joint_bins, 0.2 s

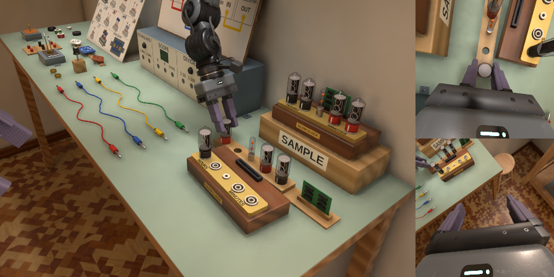R joints 15 38 -43 123 -57 -38 -123, 357 -27 1132, 26 59 -76, 90 -43 -2, 94. L joints -13 78 -74 102 28 -20 -104, 190 459 929, 49 0 -87, 0 -100 0, 32. Torso joints 700. Base. Camera 776 -32 1381, -68 50 -54, 59 81 0

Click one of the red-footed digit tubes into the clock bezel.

128 128 128 128 128 128 128 255 128 128 128 128 128 128 128 0 128 128 128 128
